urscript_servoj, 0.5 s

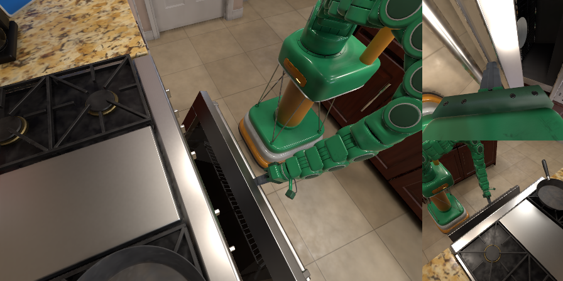R joints -45 23 -25 28 -74 10 -89, 492 364 605, 70 -19 -69, 67 -17 73, 0. Camera 751 529 1419, -18 -44 -88, -92 38 0
servoj([-0.7898, 0.3928, -0.4342, 0.4844, -1.2829, 0.1660, -1.5611])
rq_move(255)

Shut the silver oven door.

servoj([-0.6249, 0.3974, -0.3852, 0.4400, -1.3872, 0.2303, -1.7451])
